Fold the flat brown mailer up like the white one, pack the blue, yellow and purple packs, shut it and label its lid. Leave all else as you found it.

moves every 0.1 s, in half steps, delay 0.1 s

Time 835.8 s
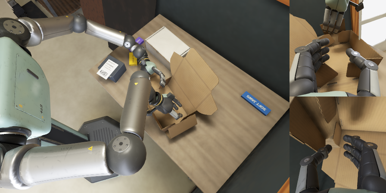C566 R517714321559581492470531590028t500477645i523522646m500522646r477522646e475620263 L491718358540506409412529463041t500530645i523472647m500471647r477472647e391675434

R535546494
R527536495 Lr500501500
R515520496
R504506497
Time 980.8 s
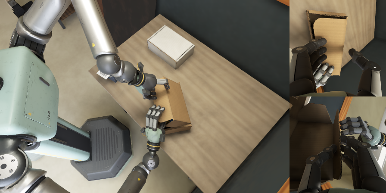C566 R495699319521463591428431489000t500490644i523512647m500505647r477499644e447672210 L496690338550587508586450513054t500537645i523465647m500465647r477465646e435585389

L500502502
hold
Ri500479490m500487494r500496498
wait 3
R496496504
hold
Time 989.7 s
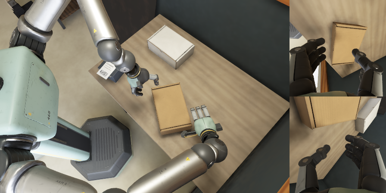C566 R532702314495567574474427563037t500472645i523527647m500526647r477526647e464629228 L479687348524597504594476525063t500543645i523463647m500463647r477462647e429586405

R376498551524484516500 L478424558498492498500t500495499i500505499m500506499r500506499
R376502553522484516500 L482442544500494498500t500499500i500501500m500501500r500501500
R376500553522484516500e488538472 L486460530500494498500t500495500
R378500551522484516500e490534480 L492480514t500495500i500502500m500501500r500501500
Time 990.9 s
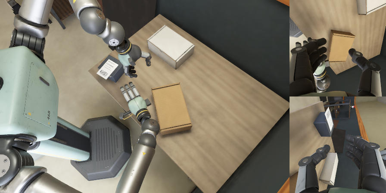C566 R451701349451515586492401512037t500472645i523527647m500526647r477526647e458657219 L476673359526597504592474530054t500537645i523465646m500465647r477465646e417580415

R388518551520486514500e498566546
R408548547514490512500
R438574538510494506500
R462586532
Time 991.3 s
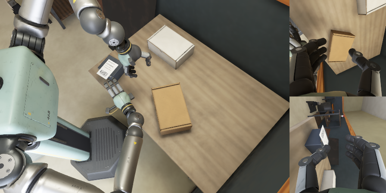C566 R432711359443501582500400500037t500472645i523527647m500526647r477526647e457672230 L476673359526597504592474530054t500537645i523465646m500465647r477465646e417580415

R472584530
R474554532
R476524532
R484508520
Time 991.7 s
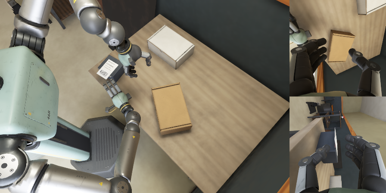C566 R426724366443500582500400500037t500472645i523527647m500526647r477526647e455681239 L476673359526597504592474530054t500537645i523465646m500465647r477465646e417580415

R492500506
hold
hold
R500498498
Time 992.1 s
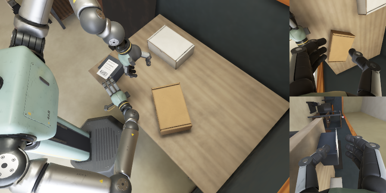C566 R425724367443500582499400500037t500472645i523527647m500526647r477526647e455681240 L476673359526597504592474530054t500537645i523465646m500465647r477465646e417580415

hold
R500500498 L498498498
R500500496 L498498496
hold
hold
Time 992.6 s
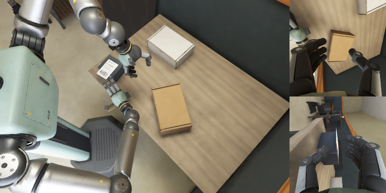C566 R426724367443500582499400500037t500472645i523527647m500526647r477526647e455681239 L476673359526597504592474530054t500537645i523465646m500465647r477465646e417580415

hold
R490500514t500502500i500498500m500498500r500498500
R480500528t500506500i500495500m500495500r500495500e502506528
R474500536
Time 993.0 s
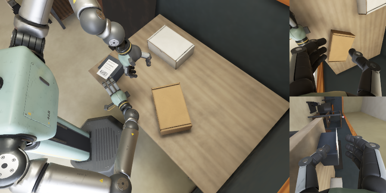C566 R424724370443500582500400500034t500474645i523525647m500525647r477525647e455682242 L476673358526597504592474530054t500537645i523465646m500465647r477465646e417580415

R476500534i500495500m500495500r500495500
R478500532t500507498i500496499m500496499r500497499
R482500526t500501500i500499500m500498500r500499500
R488500514i500499500r500499500
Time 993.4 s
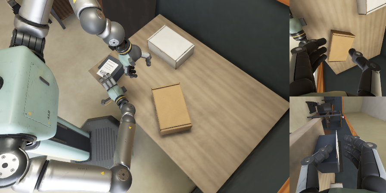C566 R419725377443500582499400500023t500480644i523520646m500520646r477520646e454684248 L476673359526597504592474530054t500537645i523465646m500465647r477465646e417580415

hold
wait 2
Rt500504500i500497500m500496500r500497500
Rt500505500i500495500m500495500r500495500
Rt500505500m500495500
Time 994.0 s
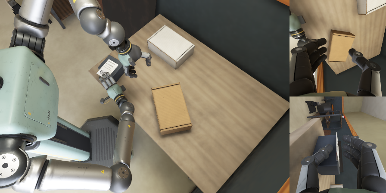C566 R419725378443500582499400500023t500479645i523520647m500519647r477520646e454685249 L476673359526597504592474530054t500537645i523465646m500465647r477465646e417580415

Rt500505500i500495500m500495500r500495500
Rt500505500i500495500m500495500r500495500
Rt500505500i500495500m500495500r500495500
Rt500505500i500495500m500494500r500495500
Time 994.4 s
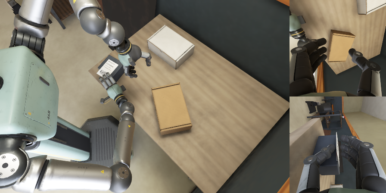C566 R419725378443500582499400500010t500485645i523513647m500513647r477513647e454685249 L476673359526597504592474530054t500537645i523465646m500465647r477465646e417580415

Rt500505500i500495500m500494500r500495500
Rt500505500i500495500m500494500r500495500
Rt500505500i500495500r500495500
R496496498t500504498i500498499m500497499r500498499
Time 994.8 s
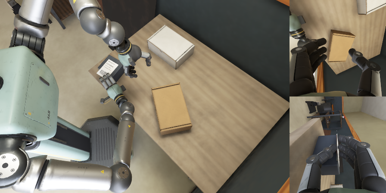C566 R419725378443500582499400500000t500490645i523508647m500507647r477508647e454685249 L476673359526597504592474530054t500537645i523465646m500465647r477465646e417580415

R494492494t500511494i500495497m500493496r500495497
R492488490t500519489i500492495m500488494r500491495
R490486486t500521488i500491496m500487494r500491496
R492482486m500485493
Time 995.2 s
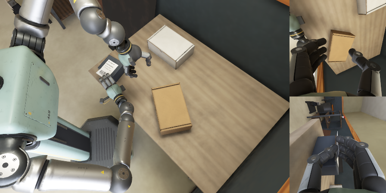C566 R418723377443500582499400500000t500494644i523501643m500507647r477503644e454684247 L476673359526597504592474530054t500537645i523465646m500465647r477465646e417580415

R492478484t500515491i500497499m500485493r500496498
R496464476t500510495i500502501m500486494r500499500
R502446466t500510495
R506434460i500502501e514458454
